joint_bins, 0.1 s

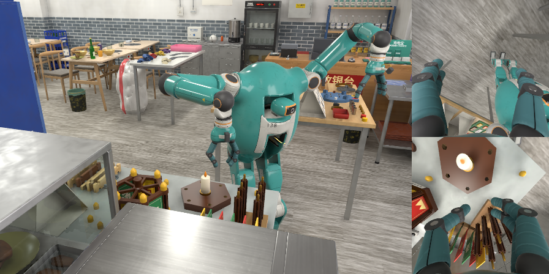R joints 75 96 -61 102 103 -89 -60, 415 -429 207, -2 2 -100, 7 100 2, 37, tips 0 -27 145, 12 27 146, -12 27 146. L joints 6 136 21 109 -43 86 -60, 340 328 369, 0 0 -100, 0 -100 0, 126, tips 0 75 145, 12 -74 147, -12 -74 147. Torso joints 473. Base. Camera 1369 -887 756, -85 35 -39, 38 93 0

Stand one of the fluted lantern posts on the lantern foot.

136 113 129 112 122 119 132 57 128 133 126 128 125 127 128 125 127 128 128 128 128 128 128 128 255 128 128 128 128 128 128 128 128 128 128 128 128 128
